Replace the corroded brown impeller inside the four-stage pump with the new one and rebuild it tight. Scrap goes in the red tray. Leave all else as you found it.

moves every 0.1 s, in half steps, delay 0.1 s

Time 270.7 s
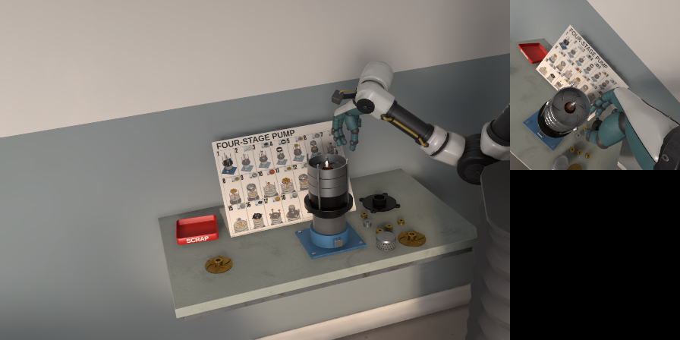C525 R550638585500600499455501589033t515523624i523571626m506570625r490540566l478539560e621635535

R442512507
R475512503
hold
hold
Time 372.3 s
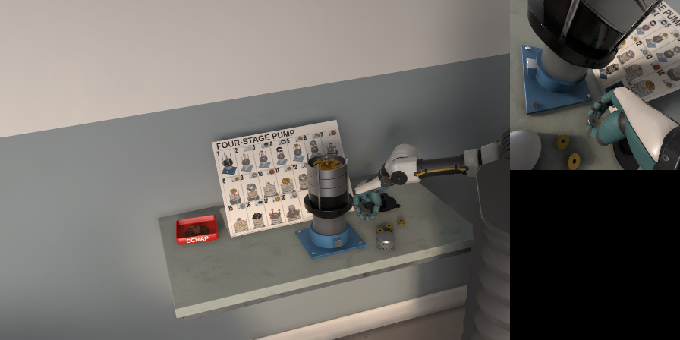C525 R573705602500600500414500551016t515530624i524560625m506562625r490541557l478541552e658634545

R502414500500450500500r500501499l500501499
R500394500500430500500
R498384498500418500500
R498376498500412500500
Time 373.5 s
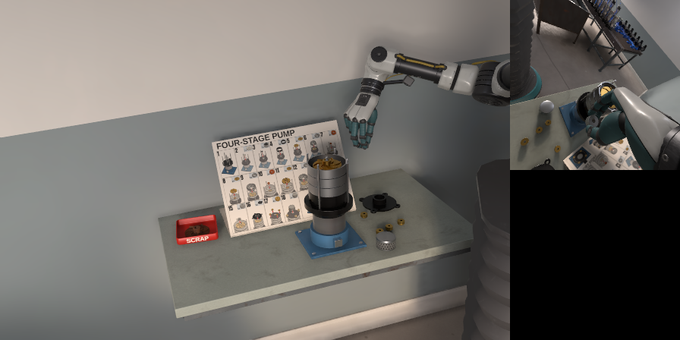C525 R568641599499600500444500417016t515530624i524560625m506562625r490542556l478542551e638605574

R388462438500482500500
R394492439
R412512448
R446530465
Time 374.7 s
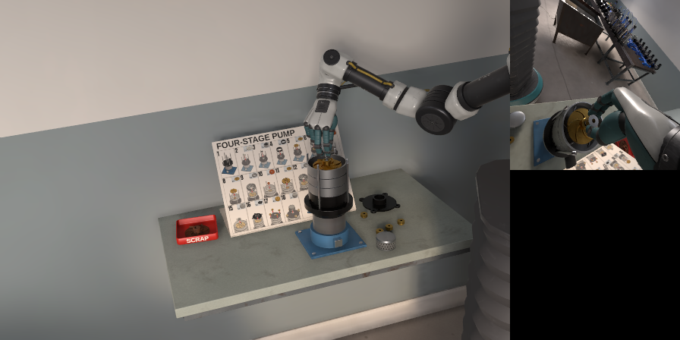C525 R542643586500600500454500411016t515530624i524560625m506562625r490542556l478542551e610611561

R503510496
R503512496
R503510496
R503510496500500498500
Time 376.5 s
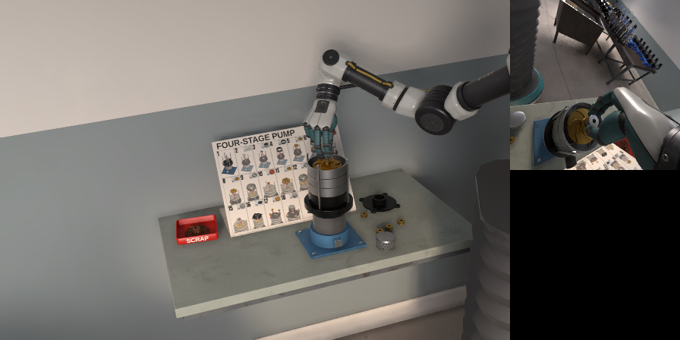C525 R542643586500600500454500411016t515530624i524559625m506562625r490542556l478542551e610611560

hold
R503502496
R503506496
R503512496
R503512496
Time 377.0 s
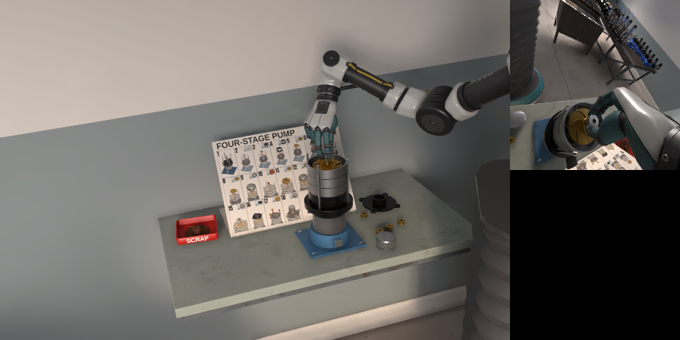C525 R543644586500600500454500411016t515530624i524559625m506562625r490542556l478542551e611612560

R503508496
hold
hold
R500498498500544500500
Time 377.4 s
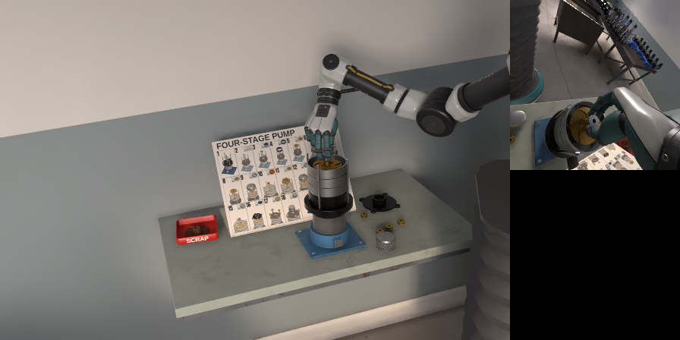C525 R543646586500600500454500411016t515530624i524559625m506562625r490542556l478542551e611612560

R500498498500586500500
R503498496502612500500
R501498496500616500500
R501498496500618500500
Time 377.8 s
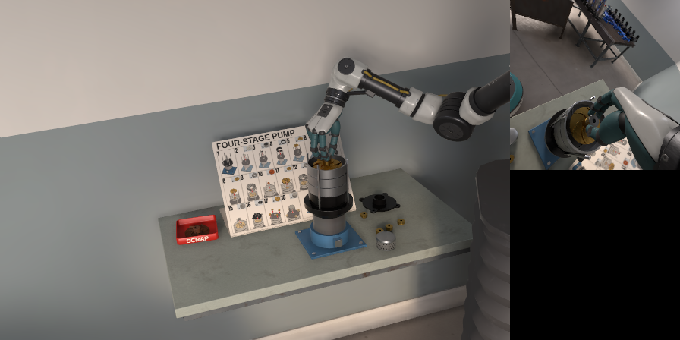C525 R543646585501600501415501448016t514530624i524559625m506562625r490542556l478542551e629620561

R499498496500618502500
R498498498502618502500
R498498498502618500500
R498498498500618500500
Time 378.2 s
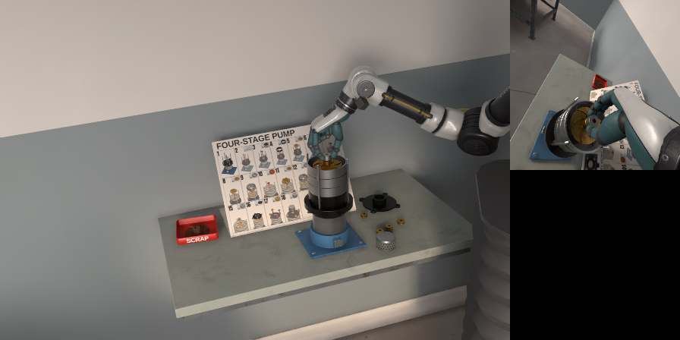C525 R542646586500600500403500523016t514530624i524559625m506562625r490542556l478542551e632630550

R498498498500618500500
R500498500500618500500t504515496i499494498r500501500
R500498498502618498500
R500498498500618498500
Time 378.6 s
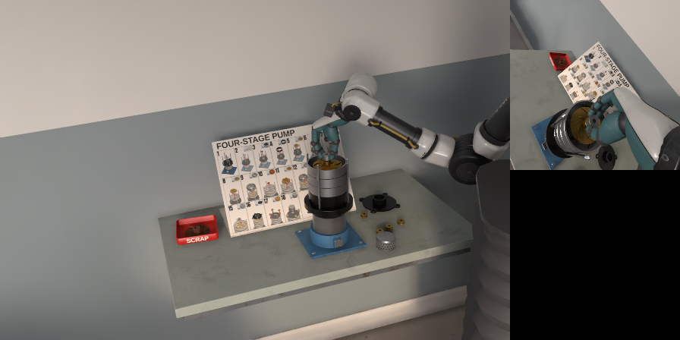C525 R542646586499600499447500585016t515530624i524559625m506562625r490542556l478542551e616635531

R500498498500616498500
R500498500500618498500
R500496498502612498500
R500496498502574498500
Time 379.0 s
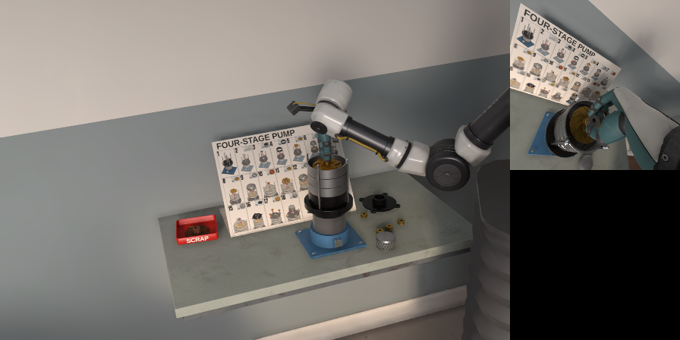C525 R542646586499600499522501598016t516530624i524560625m506562625r490543556l478542551e599628526

hold
hold
hold
R500498498500502500500t501507498i499496499m500496499
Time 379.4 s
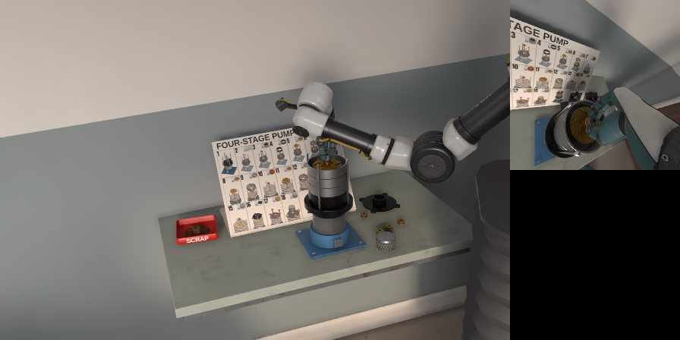C525 R542646586500600500543500590016t516530624i524560625m506562625r490543556l478542551e596626526

Rt499500500i500499500m500499500
R503496496500496500500t500498500i500502500m500502500
R503496494500482500500t500496500i500504500m500504500
R503496494500448500500t500494500i500509500m500507500r500499502l500499501
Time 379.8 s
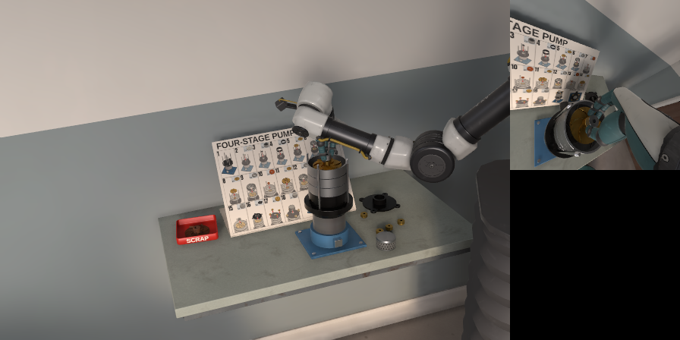C525 R542646586500600500542500591019t515528624i524561626m506564625r490543556l478542551e597626525

R503496496500414500500t500495500i499510500m500506500r500499504l501497503
R504494499500392500500t500498500i500506500m500503500l500498504
R504494499500386500500i500501500r500499506l501498506
R502496498500386500500i500499500
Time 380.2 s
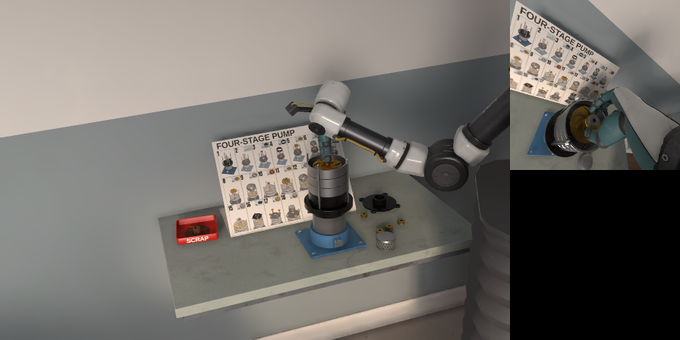C525 R542646586500600500486500599032t515523624i524571626m506570625r490542560l478540554e611634528

R500496498500386502500r500499505l501500504
R501496496500386502500l500500502
R501496496500384500500l500500502
R501496496500384500500
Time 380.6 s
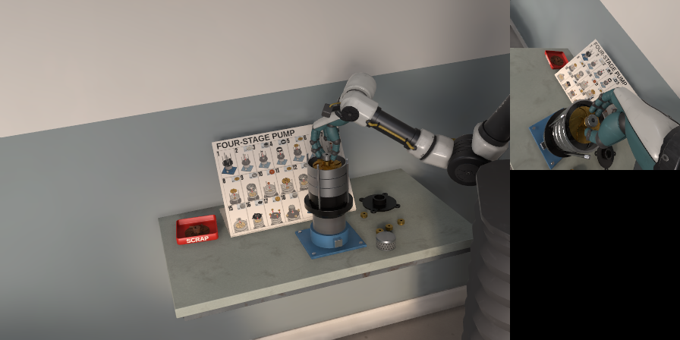C525 R542646586500600500421500561031t515524624i524570626m506569625r490540565l479539559e628633544

R500496498498386500500
R500496498498386502500
R500496500498386502500
R500496500498386500500
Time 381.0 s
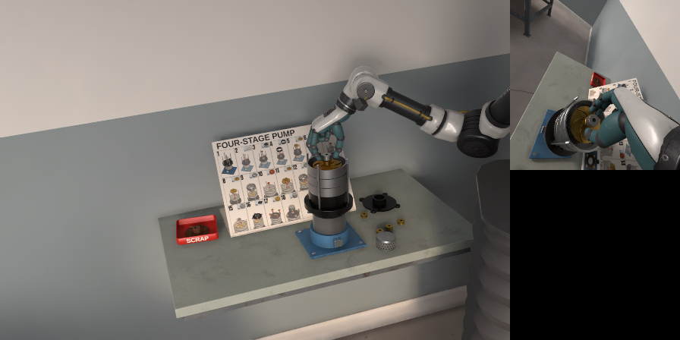C525 R542646586500600501401501488031t515524624i524570626m506569625r490540566l479539560e633623559

R500496500498386500500
R498496498498386500500
R500496498498392502500
R501494496500428502500
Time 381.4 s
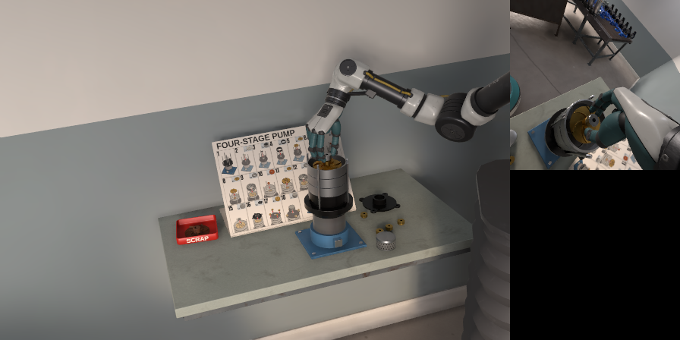C525 R542646586500600500437500423031t515524624i524570626m506569625r490540566l479539560e614614561

R503494496500468500500
hold
hold
hold
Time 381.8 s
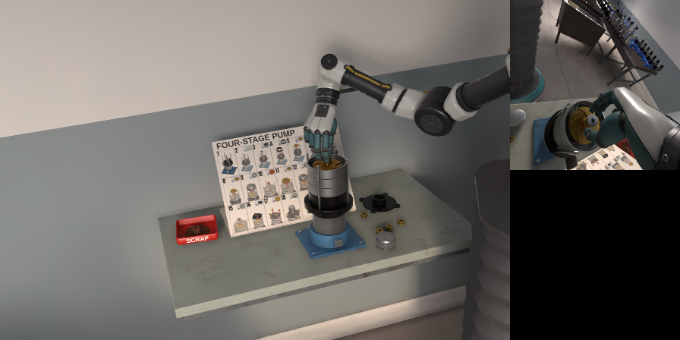C525 R542646586500600500456500410031t515524624i524570626m506569625r490540566l479539560e610611560

R501496496500500500500t500505500i500494500m500495500
R499496496500498500500
Rt500505500i500494500m500495500
R500496498502502500500t500504500i500495500m500495500
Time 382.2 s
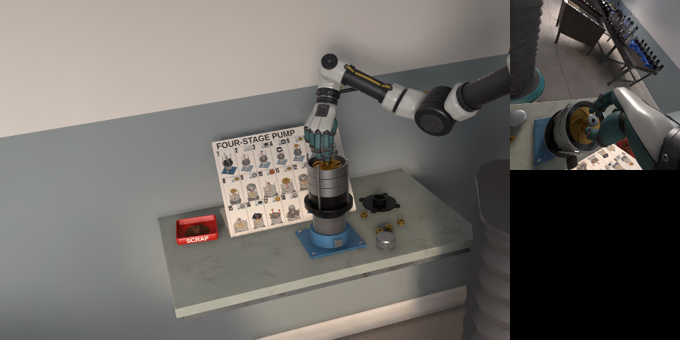C525 R542646586500600500456500410022t515528624i524565626m506565625r490540566l479539560e609611560

R502496498502510500500t500502499i500498499m500499499
R503496496500522500500t501510497i499495498m500497498r500500499l500500498
R502498498500554500500t501518495i498492497m500493497r500500497l501500497
R502496498500588500500t502521493i498490497m499491496
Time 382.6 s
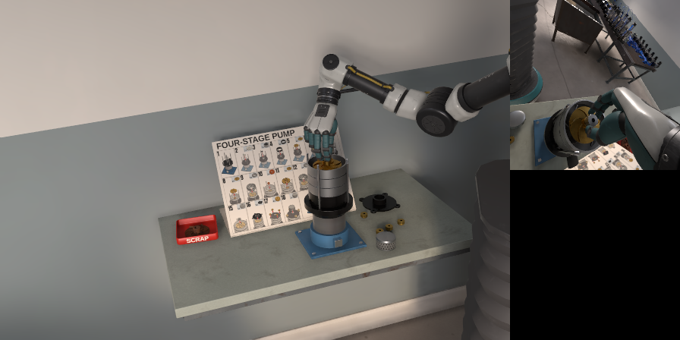C525 R542646586500600500448500415018t515530624i524562625m506563624r490540565l479539559e615614561

R503496496500610500500r500500497l501501497
R501496496500614502500t503522492i498487496m499489496r500500497
R499496496500614502500l500500498
R499496496500612502500m500489496r500500497l500500498
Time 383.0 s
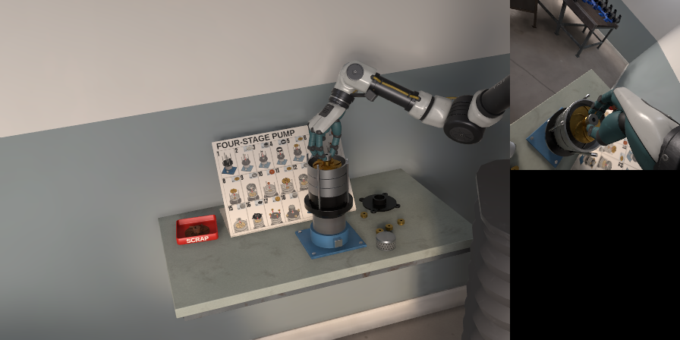C525 R543646586500600500405500470015t514532624i524562625m505562624r490540561l479540555e633622560

R499496496500614500500t503522492l500500498
R498496498500614500500r500501497l500501498
R498496498500616498500
R500496498500616498500
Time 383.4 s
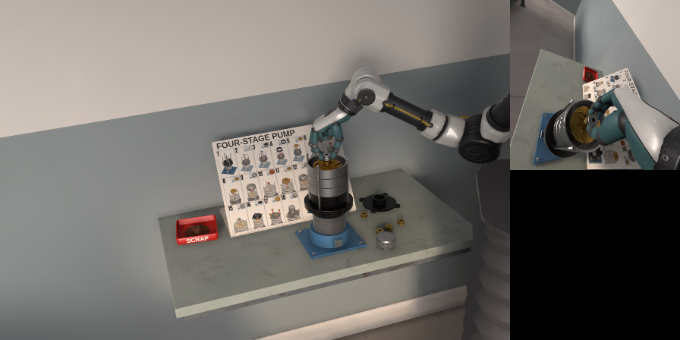C525 R542646586499600499410500544015t514531624i524561625m505562625r491541558l479540553e629633545

R500496498500614498500r499501498l500501498
R500496498500614498500
R500496498500614498500
R500496498500614498500
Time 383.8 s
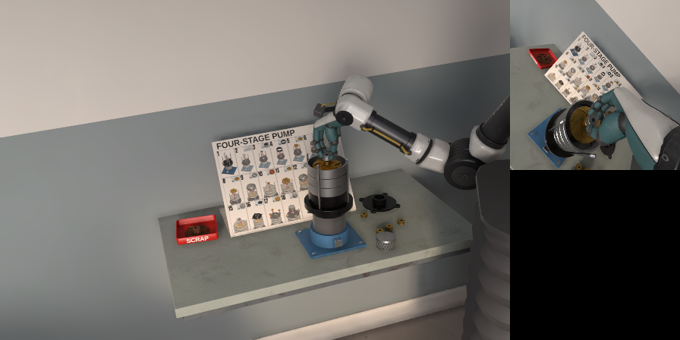C525 R542646586499600500466500594015t514531624i524561625m505562625r490542556l478541551e612635529

R500496498500616498500
R500496498498608498500t505523492r500501500
R500494498498572498500
R503494496500530498500
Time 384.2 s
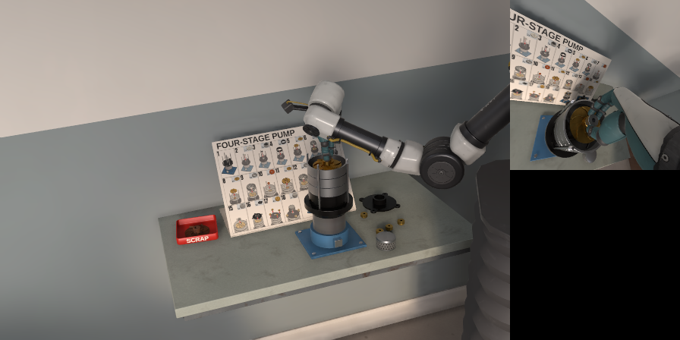C525 R542646586499600500538500593015t514531624i524561625m505562625r490542556l478541551e598627526

R503494496500506498500
hold
hold
R500494498498502498500t502512497i499494498m500496498
